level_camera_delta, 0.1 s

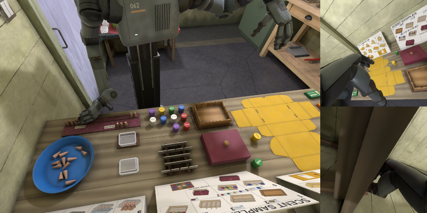R -444 694 462, -91 18 -39, 31 -34 -89, 2, tips 17 32 124, 24 58 125, 6 44 70, -13 41 62. L 442 325 615, 1 100 -1, -50 1 86, 96, tips 17 13 122, 29 -106 123, 6 -107 125, -18 -107 121. Base. Camera 1551, 0 78 62, 100 1 0

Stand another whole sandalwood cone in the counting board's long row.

R501505500500500500498t501505499i500496499m500500500r500500500 L500500500
